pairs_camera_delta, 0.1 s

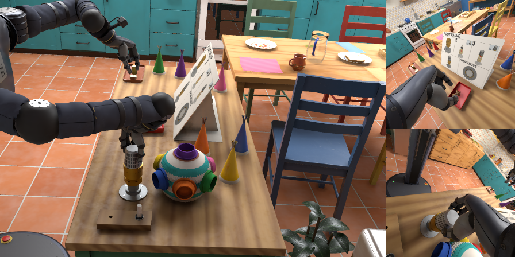R -178 73 1186, -7 86 50, -68 -41 61, 47, tips 15 16 125, 21 79 126, 4 77 126, -12 72 122, -27 74 109. L -215 -216 1436, 25 91 33, -45 41 -79, 16, tips 15 -25 124, 15 -69 126, 7 -44 74, -10 -40 66, -21 -38 59. Base. Camera 1615, 7 -86 -50

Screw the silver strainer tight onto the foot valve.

R: position x=+0 y=+0 z=+1 rotation rx=+1.1 ry=-13.1 rz=-7.6 grip=+5 thumb thumb_x=+0 thumb_y=-3 thumb_z=+0 index index_x=+0 index_y=+2 index_z=+0 middle middle_x=+0 middle_y=+3 middle_z=+0 ring ring_x=+0 ring_y=+6 ring_z=+0 little little_x=+0 little_y=+5 little_z=+0 | L: position x=+0 y=+0 z=+0 rotation rx=-0.1 ry=+0.1 rz=+0.0 grip=+1 thumb thumb_x=+0 thumb_y=+0 thumb_z=+0 index index_x=+0 index_y=+0 index_z=+0 middle middle_x=+0 middle_y=+0 middle_z=+0 ring ring_x=+0 ring_y=+0 ring_z=+0 little little_x=+0 little_y=-1 little_z=-1 | base forward=+0 left=+0 turn_left=+0.0
